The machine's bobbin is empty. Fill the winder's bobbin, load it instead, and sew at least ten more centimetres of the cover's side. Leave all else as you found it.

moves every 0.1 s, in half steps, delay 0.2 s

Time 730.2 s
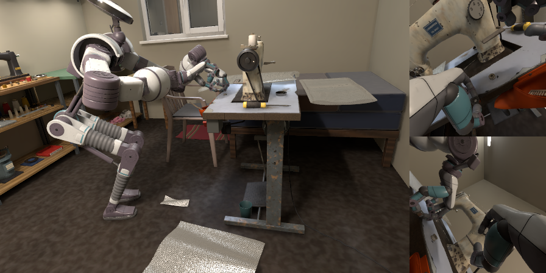C522 R513565595587550501544423547013t524535634i526582635m509555593e408544477 L514592640502600498403503523006t524461633i526423635m509445579e445594740

hold
L498502501
hold
hold
hold
hold
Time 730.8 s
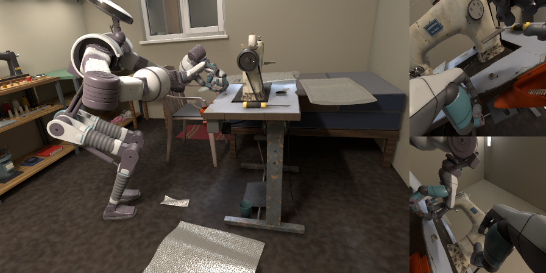C522 R513565595587550501544423547013t524535634i526582635m509555593e408544477 L513592640502600498403503523006t524461633i526423635m509445579e444594740

L498502500
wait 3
L500500502
hold
hold
L498500500
hold
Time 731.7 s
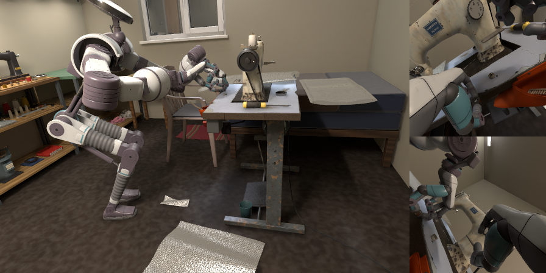C522 R513565595587550501544423547013t524535634i526582635m509555593e408544477 L513592641502600498403503523006t524461633i526423635m509445579e444594740

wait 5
L502500500
hold
L502500499
hold
hold
hold
